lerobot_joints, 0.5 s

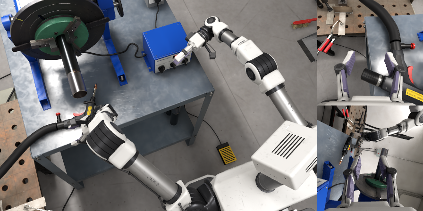R joints 109 -10 41 79 -100 142, 647 60 253, -39 91 -16, -27 5 96, 40. L joints 134 30 104 -102 -60 -37, 537 582 95, 9 76 -64, 99 -11 1, 64. Torso joints 705. Camera 15 404 1386, 37 -15 -92, -35 -94 1
{"right_j1.pos": 109.0, "right_j2.pos": -9.9, "right_j3.pos": 40.7, "right_j4.pos": 79.3, "right_j5.pos": -100.4, "right_j6.pos": 141.9, "right_grip.pos": 42, "left_j1.pos": 133.8, "left_j2.pos": 30.0, "left_j3.pos": 104.0, "left_j4.pos": -102.1, "left_j5.pos": -60.1, "left_j6.pos": -36.8, "left_grip.pos": 67, "t1.pos": 704.9}

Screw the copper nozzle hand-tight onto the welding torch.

{"right_j1.pos": 108.9, "right_j2.pos": -9.8, "right_j3.pos": 40.6, "right_j4.pos": 79.3, "right_j5.pos": -100.3, "right_j6.pos": 141.9, "right_grip.pos": 42, "left_j1.pos": 138.2, "left_j2.pos": 33.4, "left_j3.pos": 110.4, "left_j4.pos": -105.0, "left_j5.pos": -64.4, "left_j6.pos": -35.0, "left_grip.pos": 67, "t1.pos": 704.9}
